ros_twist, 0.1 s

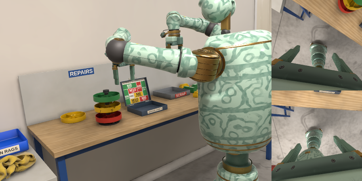R 381 -153 393, 0 0 -100, 0 -100 0, 110. L 498 151 322, 0 0 -100, 0 -100 0, 110. Base. Camera -319 1097 532, 61 -76 -21, -79 -61 -8

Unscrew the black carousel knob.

right_twist: {linear: {x: 0.000, y: 0.000, z: 0.000}, angular: {x: 0.00, y: 0.00, z: 0.00}}
right_gripper: {position: 0.110}
left_twist: {linear: {x: 0.000, y: 0.000, z: 0.000}, angular: {x: 0.00, y: 0.00, z: 0.00}}
left_gripper: {position: 0.110}
cmd_vel: {linear: {x: 0.038, y: -0.005}, angular: {z: 0.01}}
